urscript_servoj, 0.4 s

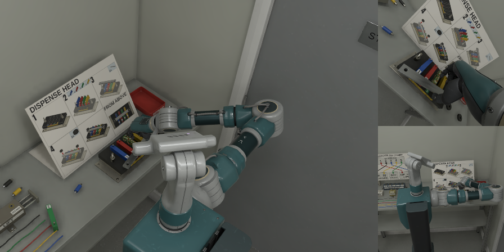R joints 61 98 -78 126 52 -43 37, 430 -374 112, 7 -14 -99, 99 13 5, 32, tips 15 15 125, 15 79 126, 6 43 75, -10 40 66, -21 39 59. Torso joints 723. Base. Camera -190 478 1331, 31 -61 -73, -82 -56 12
servoj([1.0670, 1.7140, -1.3584, 2.2055, 0.9084, -0.7515, 0.6371])
rq_move(171)
set_thumb([0.015, 0.015, 0.125])
set_index([0.015, 0.079, 0.126])
set_middle([0.006, 0.043, 0.075])
set_ring([-0.010, 0.040, 0.066])
set_little([-0.021, 0.039, 0.059])
set_torso([0.723])
set_base([0.000, 0.000, 0.0000])

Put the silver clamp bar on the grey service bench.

servoj([1.0610, 1.6969, -1.3582, 2.2276, 0.8777, -0.7748, 0.6519])
rq_move(192)
set_thumb([0.015, 0.021, 0.124])
set_index([0.016, 0.072, 0.125])
set_middle([0.006, 0.043, 0.074])
set_base([0.000, 0.000, 0.0003])
